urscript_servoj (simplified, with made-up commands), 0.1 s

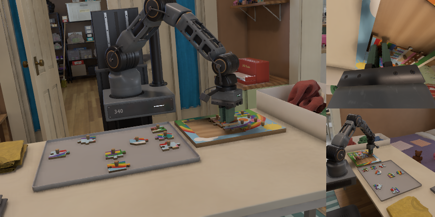R joints -37 46 87 -1 47 93, 491 313 66, 0 -1 -100, -82 -57 1, 11. Torso joints 485. Base. Camera 1554 -85 424, -95 16 -26, 19 98 -9
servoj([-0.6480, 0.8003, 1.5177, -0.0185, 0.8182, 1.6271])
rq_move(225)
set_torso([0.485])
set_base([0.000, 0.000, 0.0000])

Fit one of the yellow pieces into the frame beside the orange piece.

servoj([-0.6763, 0.8522, 1.4452, -0.0183, 0.8316, 1.6984])
rq_move(255)
set_base([0.000, 0.000, 0.0001])
